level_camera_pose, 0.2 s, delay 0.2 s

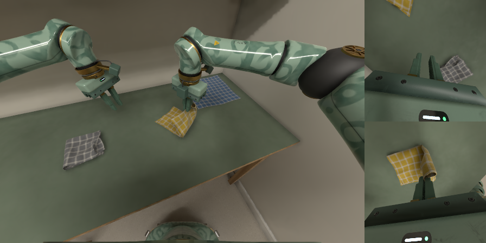R 19 330 347, -3 100 2, 79 3 -61, 2. L -251 313 345, 15 99 -4, -42 3 -91, 19. Base. Head 0 50. Camera 1253, 0 77 64, 100 0 0
R505582337497600502579503439002 L437578336515599496458503409019 B500500500 E500500

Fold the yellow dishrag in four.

R507582337497600502578503437000 B500500509
